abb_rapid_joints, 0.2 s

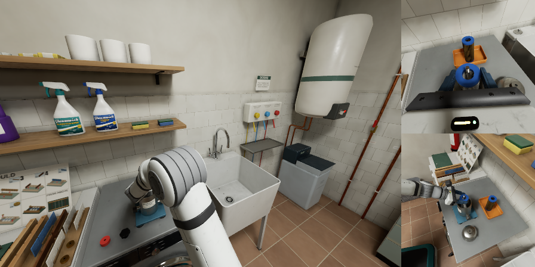R joints -32 28 106 -105 26 -55, 682 276 197, 83 3 -55, 3 -100 0, 57. Torso joints 498. Camera 15 127 721, 91 -23 -33, -25 -97 0
MoveAbsJ [-31.8,28.0,106.4,-105.3,25.6,-55.3], vmax, fine, tool0;
g_MoveTo 56.7;
Set_torso [497.6];

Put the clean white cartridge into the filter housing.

MoveAbsJ [-31.7,29.9,107.2,-110.4,26.3,-49.7], vmax, fine, tool0;
g_MoveTo 53.6;
